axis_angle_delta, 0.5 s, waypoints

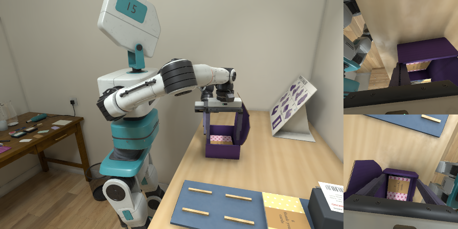R 461 -96 106, 0 0 -100, -100 2 0, 112. L 392 52 49, -1 -66 -75, 100 -1 0, 3. Base. Camera 383 -880 498, -17 92 -35, 99 16 -4

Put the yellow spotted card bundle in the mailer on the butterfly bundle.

right position: 5.4 -11.4 0.3; rotation: -0.12 0.10 -0.99 2.6
left position: 1.2 4.4 6.3; rotation: 1.00 0.03 0.06 4.1; gripper: 2.3
base: 0.0 0.0 0.0
